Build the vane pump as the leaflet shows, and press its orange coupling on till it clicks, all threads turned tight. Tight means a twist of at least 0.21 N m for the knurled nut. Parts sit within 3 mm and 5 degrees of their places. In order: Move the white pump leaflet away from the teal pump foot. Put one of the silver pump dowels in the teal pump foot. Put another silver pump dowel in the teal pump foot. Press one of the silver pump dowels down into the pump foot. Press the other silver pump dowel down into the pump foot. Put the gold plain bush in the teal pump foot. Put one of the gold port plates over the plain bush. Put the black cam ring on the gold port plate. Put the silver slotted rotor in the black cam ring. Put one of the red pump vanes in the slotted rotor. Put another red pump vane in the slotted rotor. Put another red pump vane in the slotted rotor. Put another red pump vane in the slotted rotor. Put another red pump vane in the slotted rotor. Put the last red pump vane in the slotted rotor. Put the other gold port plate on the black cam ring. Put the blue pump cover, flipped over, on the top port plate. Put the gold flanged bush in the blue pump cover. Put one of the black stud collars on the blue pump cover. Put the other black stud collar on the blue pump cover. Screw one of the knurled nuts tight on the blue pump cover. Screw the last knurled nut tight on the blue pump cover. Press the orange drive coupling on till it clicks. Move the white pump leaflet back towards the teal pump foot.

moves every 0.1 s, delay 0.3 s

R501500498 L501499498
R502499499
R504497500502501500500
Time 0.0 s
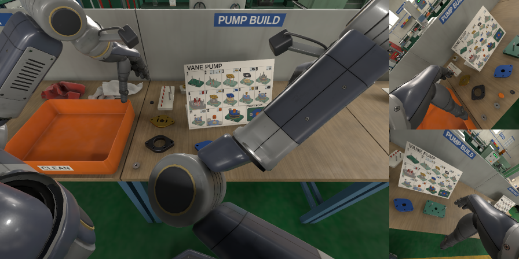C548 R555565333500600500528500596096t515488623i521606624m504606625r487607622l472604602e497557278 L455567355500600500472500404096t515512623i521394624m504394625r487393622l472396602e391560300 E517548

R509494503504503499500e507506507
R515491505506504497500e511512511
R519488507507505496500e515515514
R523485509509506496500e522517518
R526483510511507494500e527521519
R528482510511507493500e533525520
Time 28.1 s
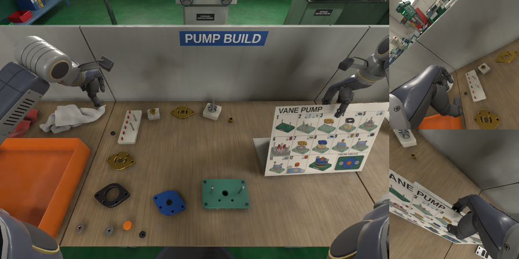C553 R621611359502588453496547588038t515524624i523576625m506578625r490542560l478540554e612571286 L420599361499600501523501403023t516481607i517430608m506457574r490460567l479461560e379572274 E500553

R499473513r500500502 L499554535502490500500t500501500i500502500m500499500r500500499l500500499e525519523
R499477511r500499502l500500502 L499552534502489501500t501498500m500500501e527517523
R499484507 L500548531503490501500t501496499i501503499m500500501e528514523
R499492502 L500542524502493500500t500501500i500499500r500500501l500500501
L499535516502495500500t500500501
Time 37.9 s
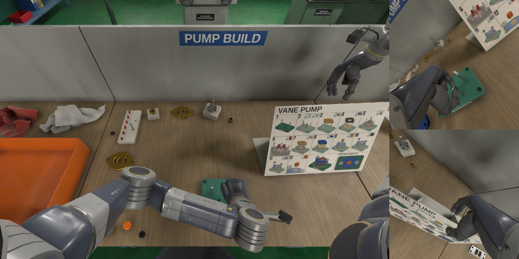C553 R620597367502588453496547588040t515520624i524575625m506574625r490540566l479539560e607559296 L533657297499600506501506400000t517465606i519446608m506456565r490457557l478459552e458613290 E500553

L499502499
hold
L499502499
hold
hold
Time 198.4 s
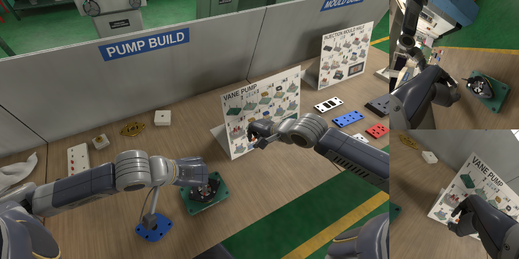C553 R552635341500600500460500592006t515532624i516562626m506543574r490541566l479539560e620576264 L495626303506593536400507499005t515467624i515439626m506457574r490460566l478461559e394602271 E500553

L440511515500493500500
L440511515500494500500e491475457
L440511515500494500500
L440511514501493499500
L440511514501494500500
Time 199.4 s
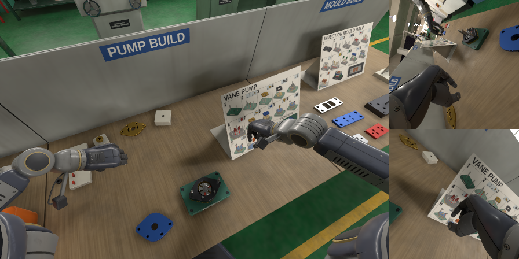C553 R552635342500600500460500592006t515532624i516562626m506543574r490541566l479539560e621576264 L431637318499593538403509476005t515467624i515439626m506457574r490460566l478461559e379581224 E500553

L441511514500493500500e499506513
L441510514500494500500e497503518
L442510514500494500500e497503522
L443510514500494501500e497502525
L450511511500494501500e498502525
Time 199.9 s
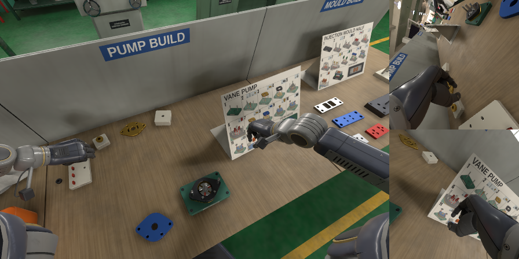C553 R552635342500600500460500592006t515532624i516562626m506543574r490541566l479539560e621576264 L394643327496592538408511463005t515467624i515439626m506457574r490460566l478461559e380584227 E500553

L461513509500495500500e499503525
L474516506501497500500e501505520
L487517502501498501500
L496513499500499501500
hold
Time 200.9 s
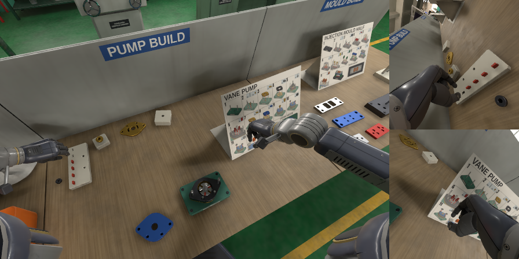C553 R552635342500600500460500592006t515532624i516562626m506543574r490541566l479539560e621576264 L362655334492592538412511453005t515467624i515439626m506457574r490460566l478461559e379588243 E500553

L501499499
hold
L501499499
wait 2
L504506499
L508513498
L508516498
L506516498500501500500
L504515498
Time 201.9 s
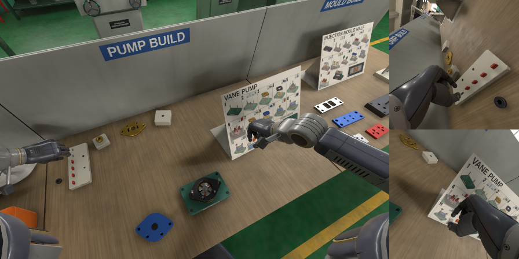C553 R552635342500600500460500592006t515532624i516562626m506543574r490541566l479539560e621576264 L363657334492592538412511453005t515467624i515439626m506457574r490460566l478461559e379589243 E500553

L502512498
L501506499
hold
hold
hold
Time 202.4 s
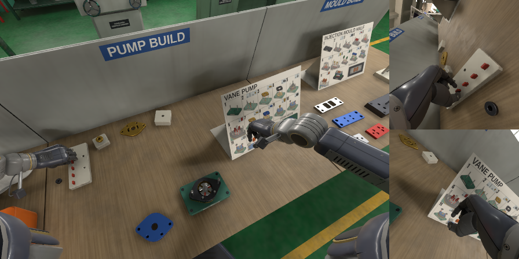C553 R552635342500600500460500592006t515532624i516562626m506543574r490541566l479539560e621576264 L366665334492592538412511454004t514467624i515439626m506457574r490460566l478461559e382593245 E500553

Lt501496500i501506500
hold
Lt501495500i501507500
Lt502495500i501507499
hold
Lt502498499
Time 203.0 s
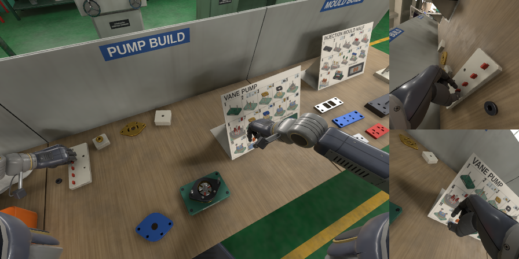C553 R552635342500600500460500592006t515532624i516562626m506543574r490541566l479539560e621576265 L365665334492592538412511454000t514465624i516443626m506457574r490460566l478461559e382593245 E500553

Lt502493497i501508497m500500498r500500498l501499499
Lt502491497i501510497m500500497r500500497l501499497
Li501509497m500500497r500500497
L501500499m500500497r500500497l501500497
Lm500500497r500500497
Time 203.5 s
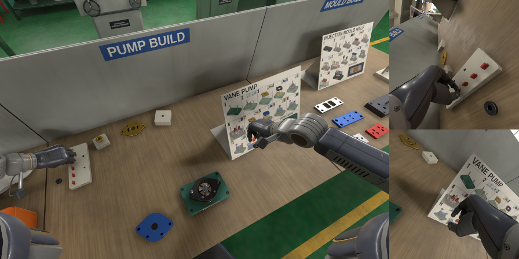C553 R552635342500600500460500592006t515532624i516562626m506543574r490541566l479539560e621576264 L365665334492592538412511454000t514463624i516446626m506457574r490460566l478461559e382593245 E500553

Lm500500497r500500497l500500498
L500499499
L500497499501500500500m500500497r500499497l500500498
L500493500t502493498i501507498m500500497l500499498e498495499
L500489499t502495499i501504499e496493498
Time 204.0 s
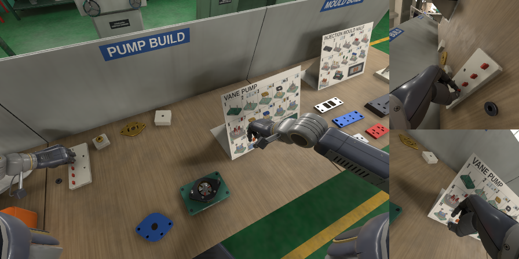C553 R552635342500600500460500592006t515532624i516562626m506543574r490541566l479539560e621576264 L366665334492592538412511454000t513463624i516448626m506457568r490460560l479460555e382593245 E500553

L500488499m500499500r499499500l500499500
L501487499m500499502r499500501l500500501
L500489499m500500502r500500502l500500502
hold
L501499499500500499500
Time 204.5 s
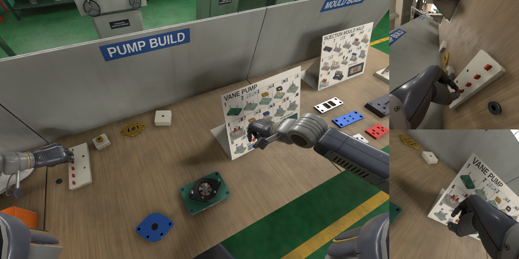C553 R552635342500600500460500592006t515532624i516562626m506543574r490541566l479539560e621576264 L366662334492592538412512454000t514463625i517448626m506456565r490459558l478459553e381592243 E500553

hold
hold
L510498497500501500500
L521496495500502500500
L531495494500503500500e501499484
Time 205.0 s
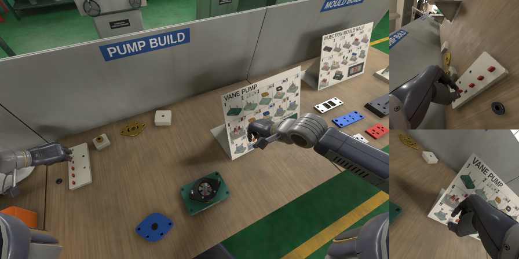C553 R552635342500600500460500592006t515532624i516562626m506543574r490541566l479539560e621576264 L366659334493592538412512454000t514463625i517448626m506456567r490459560l478459554e380591242 E500553

L538494492500504500500e500498483
L544493490499505500500e502499481
L549492490499505500500e503500483
L552492490500505500500e502499485
L552492489500506500500e501498489
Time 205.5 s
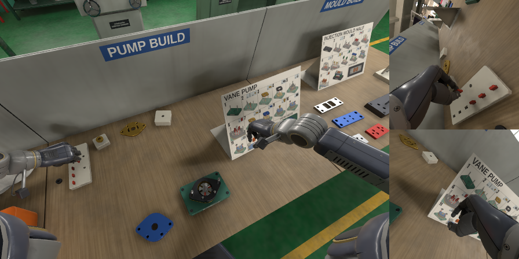C553 R552635342500600500460500592006t515532624i516562626m506543574r490541566l479539560e621576264 L376658332494592538411512457000t514463625i517448626m506456567r490459560l478459554e381591236 E500553

L552492489499506500500e500497493
L552493489499505499500e499497496
L552493489499505499500e498497500
L551492490500506500500e497496504
L551492490500506500500e496496509
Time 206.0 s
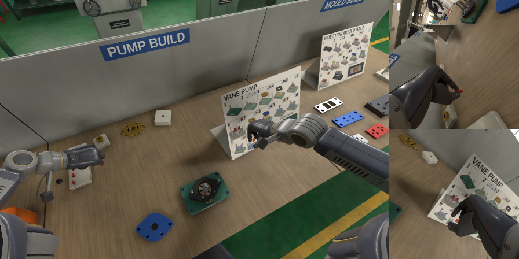C553 R552635342500600500460500592006t515532624i516562626m506543574r490541566l479539560e621576264 L407653327497593538406511467000t514463625i517448626m506456567r490459560l478459554e382590228 E500553

L552492489499505499500e496497513
L552492489499505499500e496498518
L551492490500506500500
L551493489500506500500
L552493489499505499500
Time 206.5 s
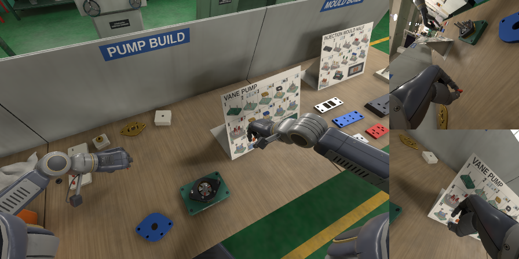C553 R552635342500600500460500592006t515532624i516562626m506543574r490541566l479539560e621576264 L436649322502593536403511476000t514463625i517448626m506456567r490459560l478459554e380587231 E500553

L552492489499505499500
L552492489500505500500
L551492490500505500500
L551492489499505500500
L551493489499505500500
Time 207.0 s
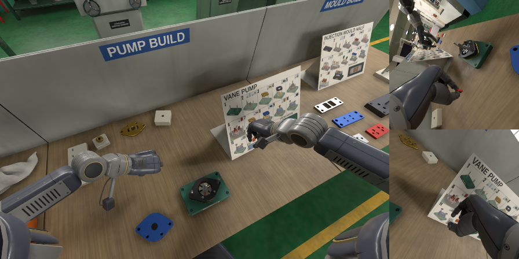C553 R552635342500600500460500592006t515532624i516562626m506543574r490541566l479539560e621576264 L465645317506594535401511487000t514463625i517448626m506456567r490459560l478459554e380591245 E500553

L551493490500506500500
L550495490500506500500
L546499490500505499500e538524521
L531513492500503499500e526517507
L515525495
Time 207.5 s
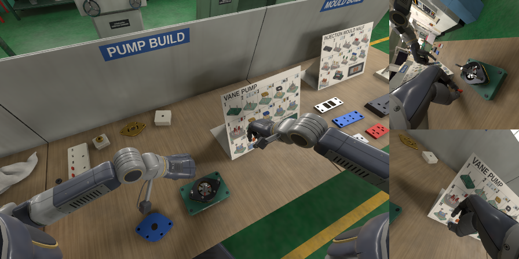C553 R552635342500600500460500592006t515532624i516562626m506543574r490541566l479539560e621576264 L493641312509594533401510497000t514463625i517448626m506456567r490459560l478459554e394606263 E500553

L504525498
L499518499
L498509500
hold
hold
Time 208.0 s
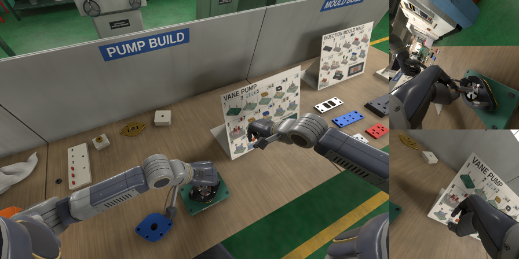C553 R552635342500600500460500592006t515532624i516562626m506543574r490541566l479539560e620576264 L508650309511594532401511502000t514463625i517448626m506456567r490459560l478459554e406614268 E500553

hold
hold
hold
L499500499
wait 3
L499502499500501500500
L500505500500502500500
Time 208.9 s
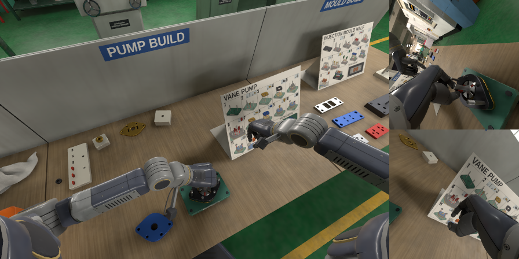C553 R552635342500600500460500592006t515532624i516562626m506543574r490541566l479539560e621576264 L508652309511594532401511502000t514463625i517448626m506456567r490459560l478459554e405614267 E500553

L500505500
L499504500
L499504499
L499503499
L499502499
hold
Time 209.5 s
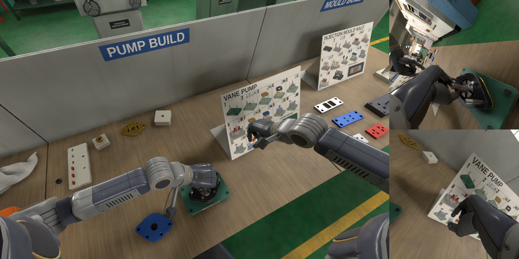C553 R552635342500600500460500592006t515532624i516562626m506543574r490541566l479539560e621576264 L508654310511594532401511503000t514463625i517448626m506456567r490459560l478459554e405613268 E500553

hold
hold
L500499498
L500499496
hold
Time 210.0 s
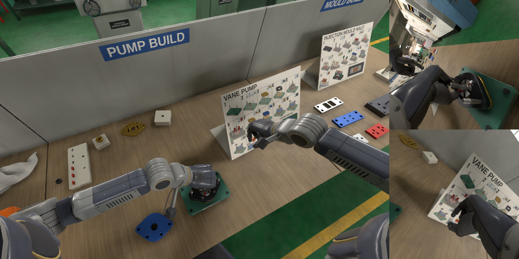C553 R552635342500600500460500592006t515532624i516562626m506543574r490541566l479539560e621576264 L508655310512594532401511503000t514463625i517448626m506456567r490459560l478459554e405613268 E500553

hold
hold
Lt501497499i500501499
Lt500499500i500499500
Lt500501500i500498500
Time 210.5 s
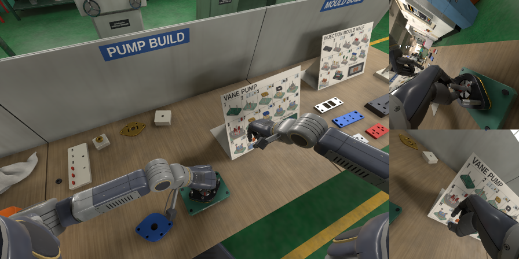C553 R552635342500600500460500592006t515532624i516562626m506543574r490541566l479539560e621576264 L508655309511594532401511503000t514463625i517448626m506456567r490459560l478459554e405613267 E500553

Lt500502500i499496501
Lt500503500i499495501
Lt501506500i499489500m500500502r500500502l500500501
Lt501504499i499491499m500500504l501501503
L499500499t501500500i499494499m500500505r500500502l501502503
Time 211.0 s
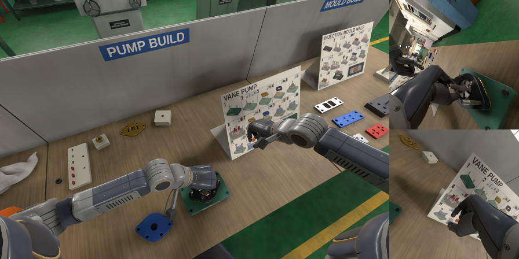C553 R552635342500600500460500592006t515532624i516562626m506543574r490541566l479539560e621576264 L508655309511594532401511503000t514466625i517447626m506456567r490459560l478459554e405613267 E500553

Li499498500m500501503r500500502l501501503
Lt500498500m500500502r500500502l500500502
Lm500500502r500500502
Lr500500502l500500501
hold
Lr500501501
